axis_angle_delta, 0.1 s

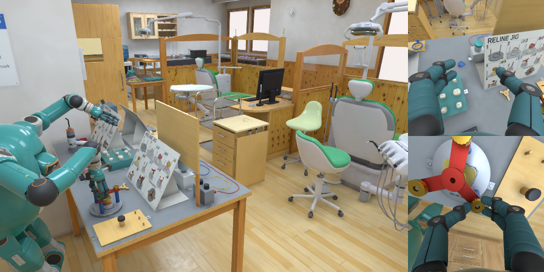R 393 -222 100, 1 -1 -100, 63 -78 1, 16, tips 0 -16 145, 12 16 147, -12 17 147. L 484 215 314, 82 -5 -57, -3 -100 5, 73, tips 0 46 145, 12 -45 147, -12 -44 147. Base. Camera 549 -1422 801, 26 90 -35, 96 -28 -1

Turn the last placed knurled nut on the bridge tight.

right position: 0.1 0.0 -0.1; rotation: 0.02 -0.01 -1.00 27.0; gripper: 0.1; thumb: 0.0 1.1 -0.4; index: 0.0 -0.8 -0.2; middle: 0.0 -1.0 -0.3
left position: 0.0 0.0 0.0; gripper: 7.4; thumb: 0.0 0.1 0.0; index: 0.0 -0.1 0.0; middle: 0.0 0.0 0.0
base: 0.0 0.0 0.0
